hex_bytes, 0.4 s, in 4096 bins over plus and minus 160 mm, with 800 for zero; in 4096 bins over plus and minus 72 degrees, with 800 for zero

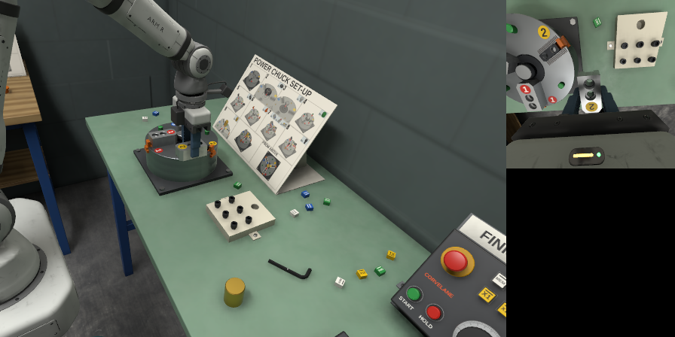R -102 462 717, 0 100 -1, 56 -1 -83, 36. Base. Camera 1474, 7 58 81, 99 -12 0

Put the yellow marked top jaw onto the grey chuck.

A4A49B73F8047FFCE5FEE800800800
